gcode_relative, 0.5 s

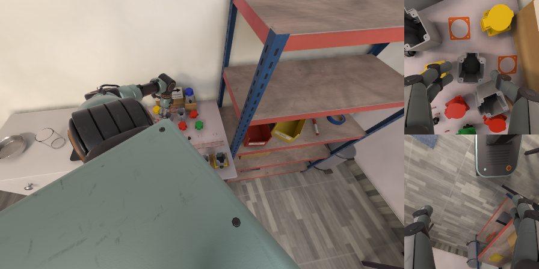R 181 -254 100, 1 0 -100, 0 100 0, 126, tips 0 -75 146, 12 74 147, -12 74 147. L 308 679 88, -12 17 -98, 81 59 0, 61, tips 0 40 146, 12 -39 147, -12 -39 147. Base. Head 51 57. Camera 94 56 795, 34 42 -84, 78 -63 0

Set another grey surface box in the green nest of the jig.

T2 G91 G1 X-0.1 Y0.5 Z-35.4 A-0.2 B0.1 C0.4 S61.8
